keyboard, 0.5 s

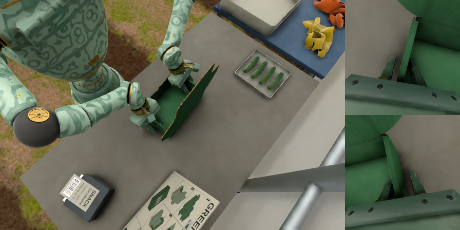R -61 783 254, 38 88 -28, -61 1 -80, 36. L 81 789 443, 43 88 -18, -55 10 -83, 34. Base. Camera 813, 1 93 36, 100 -1 0

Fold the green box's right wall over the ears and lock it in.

R> d1 f1 w1 x1
